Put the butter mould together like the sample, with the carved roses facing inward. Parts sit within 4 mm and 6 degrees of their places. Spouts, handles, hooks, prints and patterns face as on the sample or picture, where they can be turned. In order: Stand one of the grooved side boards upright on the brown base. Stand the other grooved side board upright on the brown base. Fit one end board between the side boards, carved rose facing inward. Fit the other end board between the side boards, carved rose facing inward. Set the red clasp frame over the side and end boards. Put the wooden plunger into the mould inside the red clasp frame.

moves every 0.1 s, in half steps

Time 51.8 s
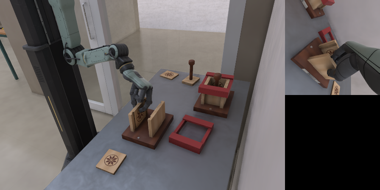C533 R488632428481589458589497454013t519539648i531570650m508570649r486552567e402597513

Rt500497500i500504500m500504500
Rt500492500i500511499m500509500r500498505
Rt500491501i499512500m500511501r500499506
Rt500494501i500508500m500507501r500499506
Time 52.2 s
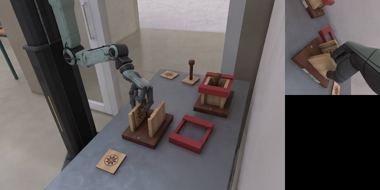C533 R488632428481589458589497454031t519531648i531581650m508581650r486550572e402597513

R502498501t500498500i500502500r500499506
R502482501r500499506
R502466505t500499500i500501500m501502500r500499505
R513458527499494502500t500496500i500504500m501505500
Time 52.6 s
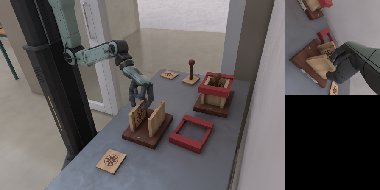C533 R488628430481589458589497455034t519529648i531583650m508583650r487549579e403597513

R526458552496486505500t500492501i500508500m500508500r500499501
R540472577495480507500t500490500i500510500m500510500
R547490591495478507500t501489500i500511500m500511500
R549502596493476506500t501489500i500511500m500511500
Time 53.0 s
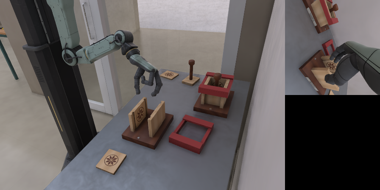C533 R498622447484586451595500469059t519517649i531595650m508596650r487548580e401597511

R551510597492474503500t500489500i500511500m500510500
R552516595492474503500t500489500i500510500m500510500
R550520594493474501500t500489500i500510500m500511500
R546524597492474499500t500490500i500509500m500510500
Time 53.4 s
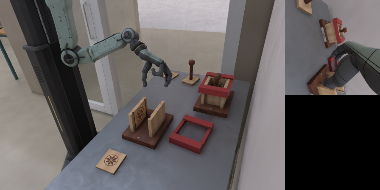C533 R509625467493581442599500488087t519503649i531609650m508609650r487548580e400597509

R544526598490472498500i500506500
R539528598490470498500
R538528598491470496500
R533528598492470494500
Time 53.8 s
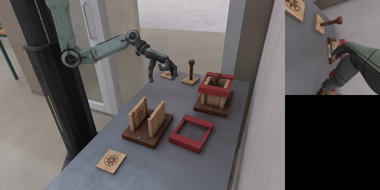C533 R518631489508576435600498510096t519499649i531613650m508614650r487548580e400597507

R530530601492468492500
R525532601490466492500
R522534600490466492500
R519534596491464490500
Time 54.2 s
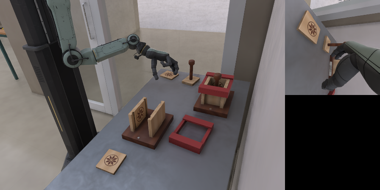C533 R525637511529569433594494534096t519499649i531613650m508614650r487548580e401597505

R517532596491464490500
R515532595491464490500
R515532590492464488500
R512530585493466491500
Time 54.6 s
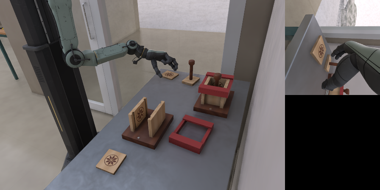C533 R529643531551560439581491558096t519499649i531613650m508614650r487548580e402597504

R510526576492470492500
R509518556496478494500
R504514536497484497500
R502508516
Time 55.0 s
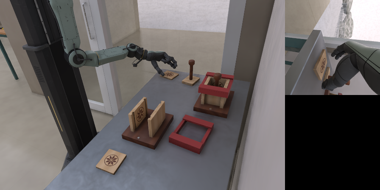C533 R531646543562556444571491570096t519499649i531613650m508614650r487548580e405598505

R500504504
hold
hold
R500514500503500499500
R498528499
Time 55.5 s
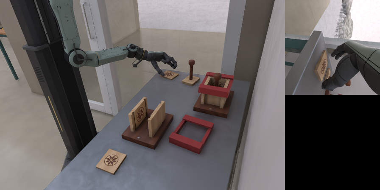C533 R531648543562556445571490570096t519499649i531613650m508614650r487548580e405598505

R498530499
R498524499t500502500i500498500m500499500
R500516500t500506500i500495500m500495500
R500508500t500509500i500492500m500492500
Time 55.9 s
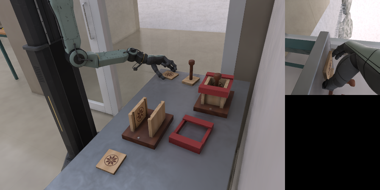C533 R531653543562556445571489570092t517500648i531611650m508612650r487548580e406598506

Rt502511500i500490500m500490500
Rt502502500i500499500m500500499
R501504498500500500500t502505500i500497500m500498499r500500499
Rt502507500i500496500m500497499r500500496
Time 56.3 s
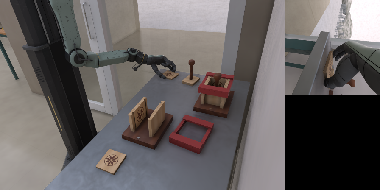C533 R531653543562556445571489570079t517507648i530606650m508606649r487548579e406598506

hold
Rt503507500i500494500m500496500r500500496
Rt503507500i500493500r500500497
R499502497m500497500r500500497
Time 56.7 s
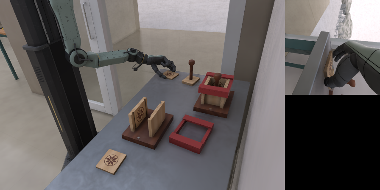C533 R531653543562556445571489570074t517510648i530605650m508600649r487548574e406598506

R499496497t502507500r500501497
R498486499
R500476500i500493500r500501497
R501468498502500501500
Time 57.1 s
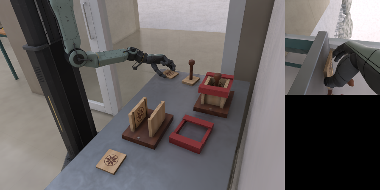C533 R531650543562556445571489570073t518510648i531605650m508599649r487549571e405598505

R501462487507504503500
R501462477516510504500r500502498
R502472464523514507500
R502484458528516510500
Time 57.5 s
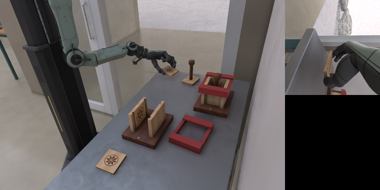C533 R531643538557564449575485564073t518510648i531605650m508599649r486551568e403597504

R501488455530518510500
R501488455530518510500
R502490453532518511500
R501490451532516511500
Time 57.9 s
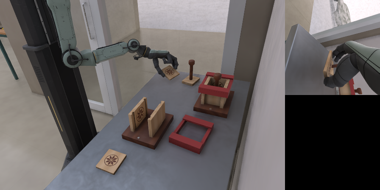C533 R531642529544580460585478548073t518510648i531605650m508599649r486552568e400597505

R501490451530516510500
R500490452530518510500
R498490452530518510500
R499490450530516510500
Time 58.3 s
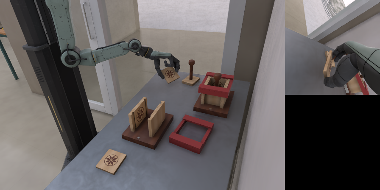C533 R530640519533591476592475531073t518510648i531605650m508599649r486552568e399597506

R499492450530516510500
R497492449530518510500
R496494451530518510500
R496496451530518510500
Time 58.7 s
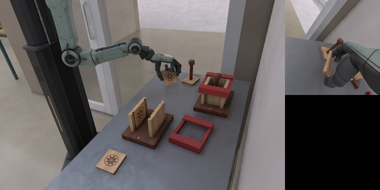C533 R529639508524597495596477513073t518510648i531605650m508599649r486552568e401597508

R497496449530516510500
R495498448530516510500
R495500448530518510500
R495500448533518509500
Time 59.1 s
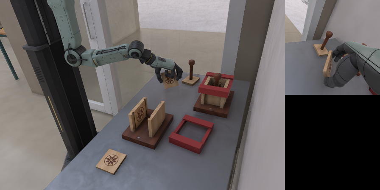C533 R528638498517597517599483496073t518510648i531605650m508599649r486552568e406598509

R495500450533516509500
R495502450530516510500
R497504449530516510500
R496504451530516510500
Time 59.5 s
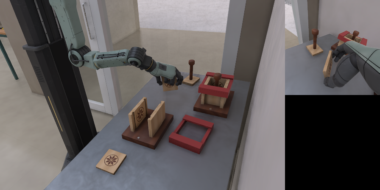C533 R526638488514591539598493481073t518510648i531605650m508599649r486552568e412598506

R495504455528516510500
R494504461524514510500
R495512474515510506500
R499520487507504503500
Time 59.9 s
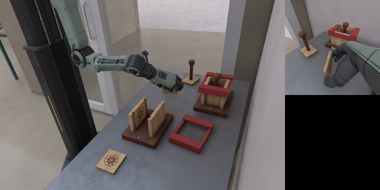C533 R525640480513583554596504471073t518510648i531605650m508599649r486552568e417597503

R500516496502502501500
hold
hold
hold
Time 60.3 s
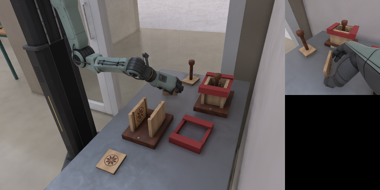C533 R525642480513583554595504470073t518510648i531605650m508599649r486552568e417597503

R498508499501500498500
R498516499
R500514500503500499500
R502508501t500505500i499495500
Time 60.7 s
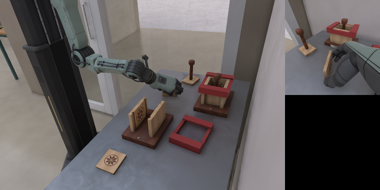C533 R525644480514582555595504470073t518510648i531605650m508599649r486552568e417597503

R500506500t500502500i500498500
R500506500t500499500i500501500
Rm500501500
R499502502t500499500i500501500m500502500
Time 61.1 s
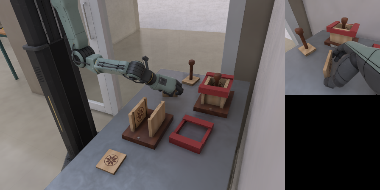C533 R525645479514582555595504470075t518509648i531606650m508599649r486552568e417597502

Rt500499500i500501500
Rt500497500i500503500m500504500
Rt500494500i500506500m500509500r500499503
Rt501491500i499508500m500511500r500498507
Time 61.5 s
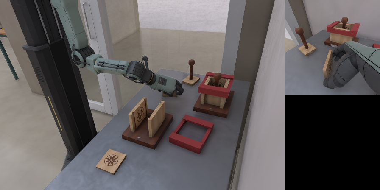C533 R525645480514582555595504470082t518506648i532610650m508604649r487551569e417597503

R500502500t501492500i499506500m500510500r500497508
Rr500499506
Ri500499500m500503501r500499505
hold
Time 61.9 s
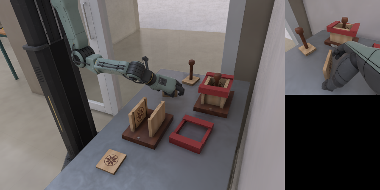C533 R525645480514582555595504470098t519498648i531615650m508614649r487549578e417597503

hold
R502494496497494497500
R502488494492490494500
R505482493486486492500
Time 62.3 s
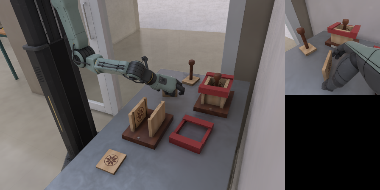C533 R526644479514583553596501474098t519498648i531614650m508615650r487548579e417597502

R506476492482480491500
R506472492481476488500
R507472494481476488500t500503500i500497500m500499500
R508474497481476488500t500504501i500498500
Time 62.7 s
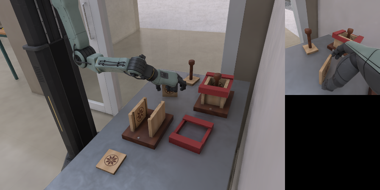C533 R527639477513589543599490491097t519498648i531613650m508615650r487548579e419597501

R508474501481474488500t501509501i500496501m500496500r500500499
R506476507481474488500t500503500i500497500m500497500r500500501
R504478510481476488500t500502500i500496500m500495500r500500501
R504482512481474488500i500501500m500499500
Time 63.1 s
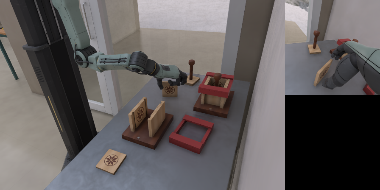C533 R528634478515594532597481512087t520504649i531609650m508611650r487548580e421597500

R502486512481474488500t500508500i500498500m500496499r500501498
R501488509483474489500t500502500i500496500m500498500r500500499
R497490507483474489500t500503500m500495500
R494492508483474489500t500499500i500501500m500499500r500500501
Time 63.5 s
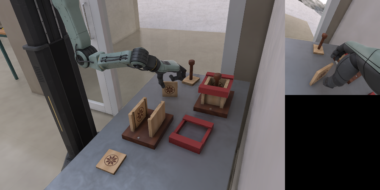C533 R528631479518596521591475534079t519508649i531606650m508607650r487548579e422597499

R494494508483474489500t500505500i500499500m500497500r500500499
R494496508481474488500t500499500m500499500r500500501
R494498508480474490500t500502500i500495500m500495500
R495500507482474491500t500503500i500495500m500495500r500500501
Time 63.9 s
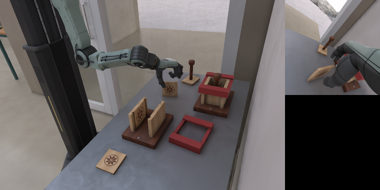C533 R527630481523597511579475555076t519509649i531604650m508604650r487548580e422597499

R496500505483474489500t500505500i500495500m500495500
R495502507481474488500i500495500m500495500
R495502507480474490500t500503500i500495500m500495500
R496502505480474490500t500503500i500495500m500495500
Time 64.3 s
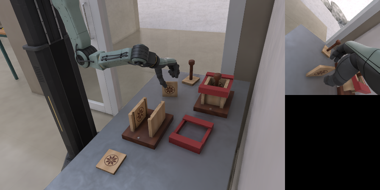C533 R527630482530595503564478574064t520514649i531597650m508597650r487548580e422597500

R496502505481476488500t500504500i500495500m500495500
R495504507483476489500t500504500i500495500m500495500
R494504504482474491500t500505500i500495500m500495500
R495504502480474490500t500504500i500495500m500495500
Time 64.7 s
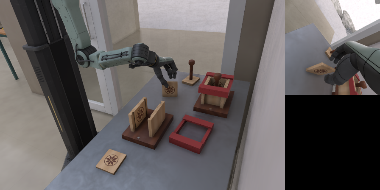C533 R526631482537593496549483586054t520518649i531592650m508591650r487548580e422597500

R494504504481474488500t500505500i500495500m500495500
R494506504481474488500t500504500i500495500m500495500
R497504503480476490500t500505500i500495500m500495500
R497506503484480491500t500507500i500495500m500495500
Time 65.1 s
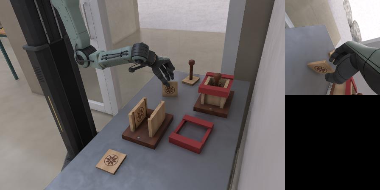C533 R525632483548587490528495596041t520524649i531584650m508584650r487548580e421597501

R499510502488482493500t500505500i500495500m500495500
R507516499493490495500t500505500i500496500
R512520496t500505500i500496500m500497500
R510516498500500500500t500505500i500495500m500495500
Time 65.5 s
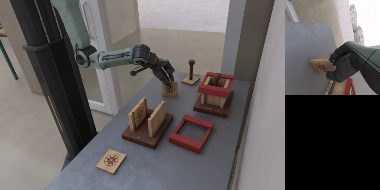C533 R527635483552585490520500598029t520531649i531579650m508579650r487548580e422597501

R504506500t500506500i500495500m500495500
Rt500506500i500494500m500495500
Rt500506500i500494500m500495500
Rt500506500i500494500m500495500
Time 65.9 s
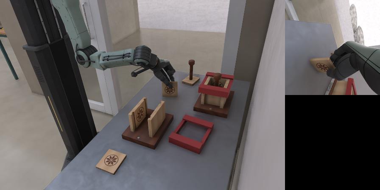C533 R527636483552585490520500598015t520538649i531572650m508572650r487548580e422597500

Rt499506500i500494500m500495500
Rt499506500i500494500m500495500
Rt500501499i500499499m500495500
Rt501510497i499495498m500497498r500500499
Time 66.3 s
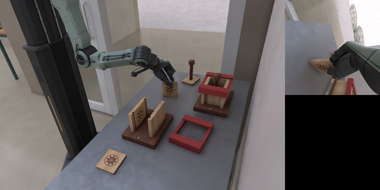C533 R527636483552585490520500598007t519541650i531567651m508568651r487548580e422597500

Rt502519493i498492496m499494496r500500496
Rt503526491i498488496m499491495
R500496500m499490495r500500496
R499480497r500500497
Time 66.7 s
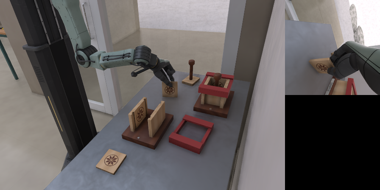C533 R527636483552585490520500598005t520544649i531567650m508568650r487548576e422597500

R496464490499502502500t503523491i497488495r500500497
R487454469501506503500r500501497
R476450447501508503500
R469448433501510503500r500501497
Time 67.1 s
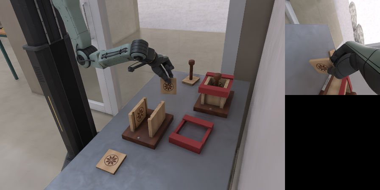C533 R524626476551585488523500597005t520544649i531567650m508568650r487549572e423596498

R466446425501512503500
R465446423500514504500r500501497
R465448423502514505500
R467448422502512505500
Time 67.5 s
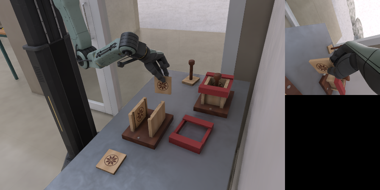C533 R516614460548587485532499595005t520544649i531567650m508568650r487550569e426595492

R466448421500512504500r500501499
R466450419500514504500
R466456421500514506500
R469468424500512506500
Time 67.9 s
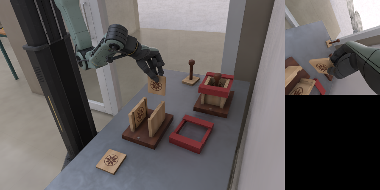C533 R509605444544588481540499592005t520544649i531567650m508568650r487551568e429592482

R475482435500510504500
R484500459
R493512480499504502500
R498510495
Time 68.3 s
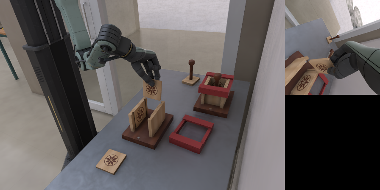C533 R504603432540589479546500589005t520544649i531567650m508568650r487551568e430591477

hold
R500500500
hold
hold
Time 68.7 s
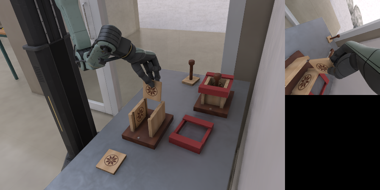C533 R504603432540589479546500589005t520544649i531567650m508568650r487551568e430591477

R500504500504500500500
R501508503507500499500
R502510501
R500510500
